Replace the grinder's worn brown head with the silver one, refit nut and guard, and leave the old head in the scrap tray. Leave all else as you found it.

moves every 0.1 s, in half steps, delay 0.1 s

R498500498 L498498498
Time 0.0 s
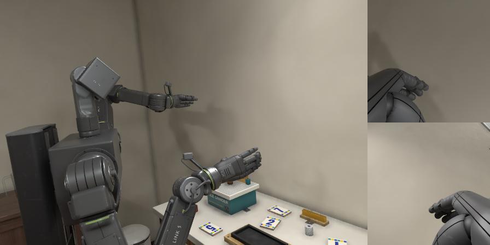C507 R537553444547497588584470454080t513490603i518589604m503590605r489590602l476588586e460619385 L510514569598514514514503401081t513510603i518411604m503411605r489410602l476412586e402498565

R498494498 L498494498
R498482498e500482500 L498480498e502482500
R498468498e500468500 L498468498e502468500
R498462498e496462500 L498462498e502462502
R498472498e498472500 L496474498e502472502
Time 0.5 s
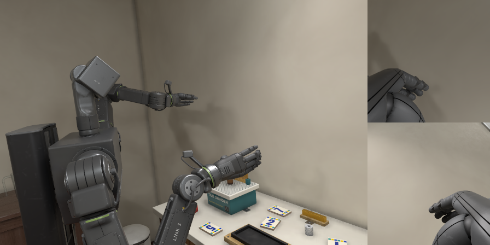C507 R537550444547497588584470454080t513490603i518589604m503590605r489590602l476588586e460617385 L510511569598514514514503401081t513510603i518411604m503411605r489410602l476412586e402496565

hold
L498494498
hold
hold
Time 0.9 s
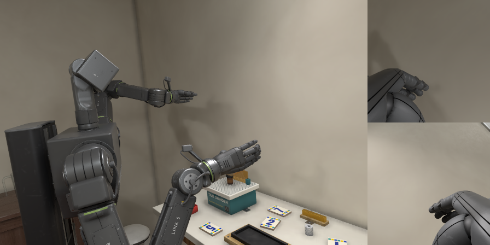C507 R537547444547497588584470454080t513490603i518589604m503590605r489590602l476588586e460614385 L510508569598514514514503401081t513510603i518411604m503411605r489410602l476412586e402493565

hold
B501500503
B503499513
B507498529
B512497544
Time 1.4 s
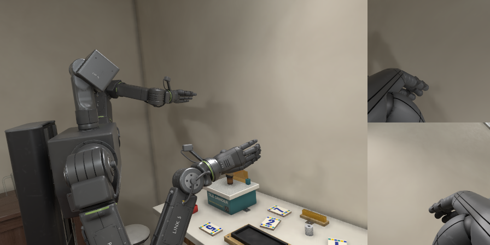C507 R537547446546497589584470455080t513490603i518589604m503590605r489590602l476588586e461614386 L508508570598514515515503401081t513510603i518411604m503411605r489410602l476412586e401493565

B516496556
B517496564
B518496568
B517496565
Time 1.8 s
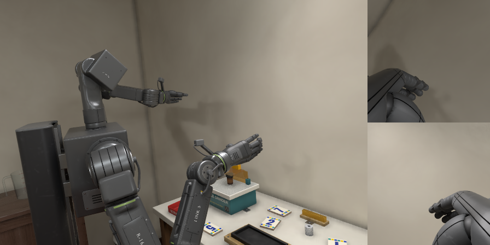C507 R544547466531497595590470469080t513490603i518589604m503590605r489590602l476588586e478614395 L495508584594514531531503405081t513510603i518411604m503411605r489410602l476412586e390493562

B515496558
B512497546
B509498532
B504499515
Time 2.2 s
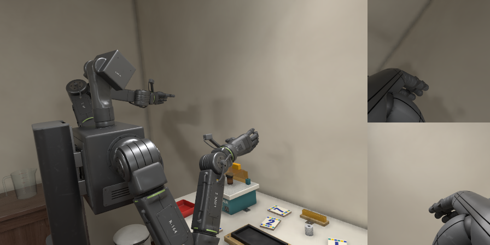C507 R546547490514497599594470486080t513490603i518589604m503590605r489590602l476588586e494614407 L477508597587514547547503412081t513510603i518411604m503411605r489410602l476412586e377493557

hold
hold
hold
hold
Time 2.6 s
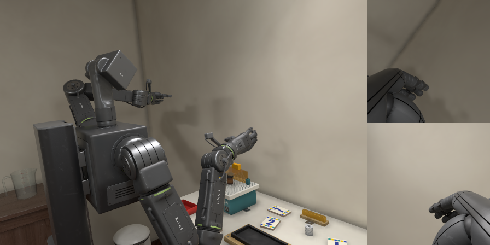C507 R546547493511497599595470488080t513490603i518589604m503590605r489590602l476588586e496614410 L474508599586514549549503413081t513510603i518411604m503411605r489410602l476412586e376493556

hold
hold
hold
hold
